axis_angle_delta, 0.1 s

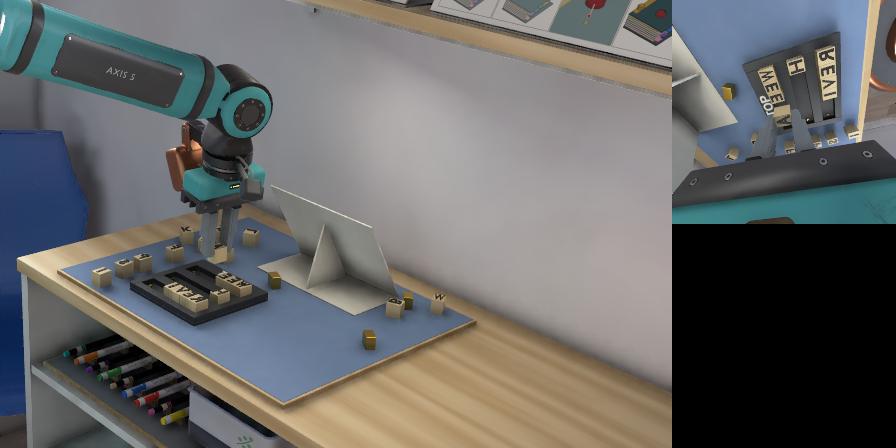R 617 -68 862, 2 14 -99, -99 10 -1, 21. Camera -392 -1173 1490, 70 61 -36, 68 -73 7

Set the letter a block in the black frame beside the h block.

position: -3.2 -2.6 -0.7; rotation: -0.12 0.17 0.98 3.6; gripper: 0.0
